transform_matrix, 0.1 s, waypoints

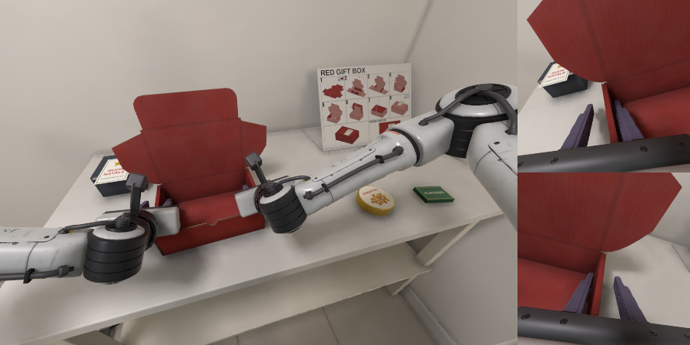R 548 -127 30, 83 -4 -56, 4 -99 13, 43. L 546 134 33, 84 6 -54, -1 -99 -14, 43. Base. Head -16 39. Camera 148 -24 412, 75 -22 -63, -28 -96 0
right matrix: 0.561 0.043 0.826 0.548 0.135 -0.990 -0.040 -0.127 0.816 0.134 -0.562 0.030; gripper: 0.043
left matrix: 0.544 -0.015 0.839 0.546 -0.123 -0.990 0.062 0.134 0.830 -0.137 -0.540 0.033; gripper: 0.043
base: 0.000 0.000 0.000
head: -0.281 0.680

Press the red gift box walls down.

right matrix: 0.517 0.014 0.856 0.548 0.157 -0.984 -0.079 -0.138 0.841 0.175 -0.511 0.001; gripper: 0.042
left matrix: 0.513 0.014 0.858 0.544 -0.154 -0.982 0.108 0.144 0.845 -0.187 -0.501 0.003; gripper: 0.042
head: -0.287 0.681
